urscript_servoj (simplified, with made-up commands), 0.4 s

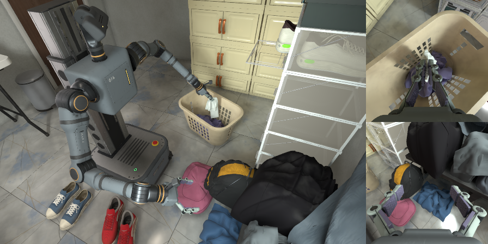R joints 8 29 96 67 -55 141, 615 -237 527, 68 53 -50, 59 -81 -5, 106. L joints -42 68 84 22 -16 68, 363 620 331, 54 30 -79, 49 -87 0, 5. Torso joints 321. Camera 801 -596 1348, -36 62 -70, 89 45 -7
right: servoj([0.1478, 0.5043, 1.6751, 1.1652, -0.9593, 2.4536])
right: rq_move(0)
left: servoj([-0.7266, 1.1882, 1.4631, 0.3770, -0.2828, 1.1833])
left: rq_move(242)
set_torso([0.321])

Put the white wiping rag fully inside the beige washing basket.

right: servoj([0.1505, 0.5088, 1.6795, 1.1660, -0.9628, 2.4597])
left: servoj([-0.7478, 1.2145, 1.4759, 0.3448, -0.2822, 1.2470])
left: rq_move(255)
set_torso([0.310])
